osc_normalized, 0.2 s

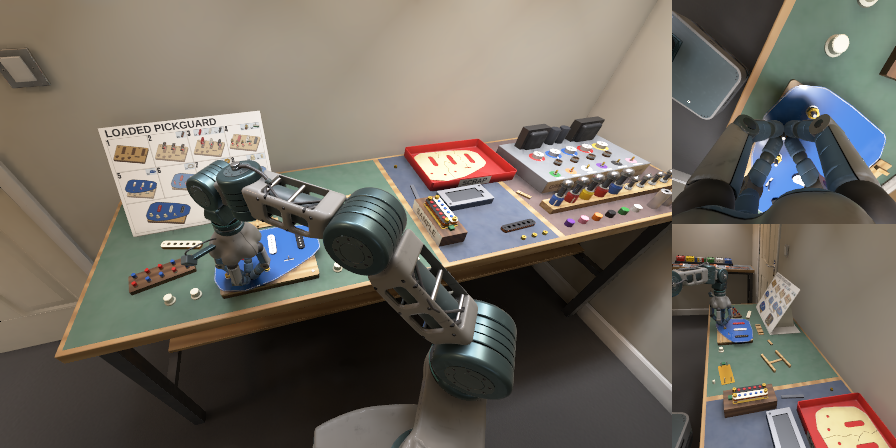R 452 354 44, 0 0 -100, 100 -4 0, 9, tips 0 -13 157, 13 0 157, 0 15 157, -16 0 157. Base. Head -3 44. Camera 21 159 615, 72 -3 -69, -5 -100 0

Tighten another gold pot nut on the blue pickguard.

[0.001, 0.003, 0.000, 0.001, -0.001, -0.709, 1.00, 0.000, 0.000, 0.000, 0.000, 0.000, 0.000, 0.000, 0.000, 0.000, 0.000, 0.000, 0.000, 0.000, 0.000, 0.000, 0.000, 0.000]
